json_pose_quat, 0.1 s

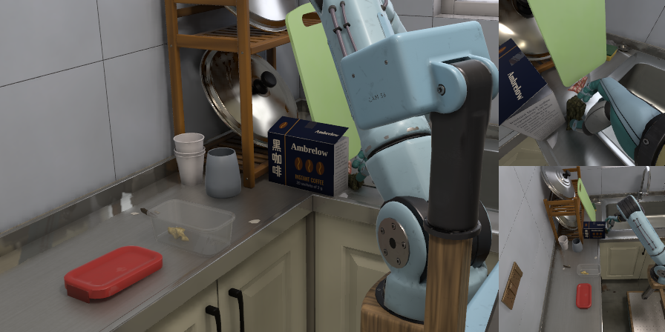R 576 -528 33, 51 27 -82, 47 -88 0, 48, tips 15 16 125, 24 79 126, 7 78 125, -10 40 65, -21 39 59. Camera -47 798 582, 54 -77 -34, -83 -56 -3
{"arm": {"position": [0.576, -0.528, 0.033], "rotation": [0.075, -0.925, -0.232, -0.293], "gripper": 0.048, "thumb": [0.015, 0.016, 0.125], "index": [0.024, 0.079, 0.126], "middle": [0.007, 0.078, 0.125], "ring": [-0.010, 0.040, 0.065], "little": [-0.021, 0.039, 0.059]}}

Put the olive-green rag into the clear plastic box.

{"arm": {"position": [0.588, -0.524, 0.016], "rotation": [0.079, -0.921, -0.245, -0.291], "gripper": 0.050, "thumb": [0.015, 0.014, 0.125], "index": [0.024, 0.080, 0.126], "middle": [0.007, 0.079, 0.125], "ring": [-0.010, 0.040, 0.066], "little": [-0.021, 0.039, 0.060]}}
